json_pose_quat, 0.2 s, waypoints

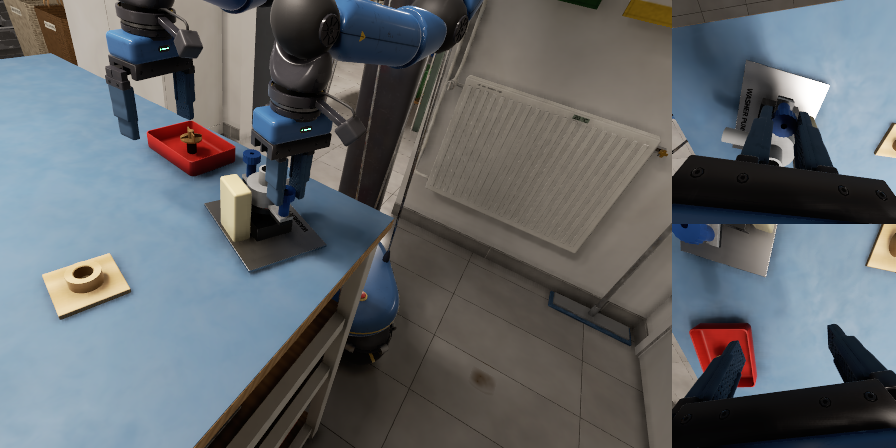R 616 -153 147, 0 0 -100, 100 -5 0, 94. L 611 72 111, 0 0 -100, 91 -41 0, 27. Base. Camera 1021 282 418, -76 -23 -61, -41 89 17
{"right": {"position": [0.616, -0.153, 0.147], "rotation": [0.000, 0.724, 0.689, -0.001], "gripper": 0.094}, "left": {"position": [0.611, 0.072, 0.111], "rotation": [0.000, -0.840, -0.543, 0.001], "gripper": 0.027}, "base": [0.000, 0.000, 0.000]}

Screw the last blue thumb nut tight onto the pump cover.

{"left": {"position": [0.612, 0.072, 0.111], "rotation": [0.000, -0.843, -0.539, 0.001], "gripper": 0.042}}
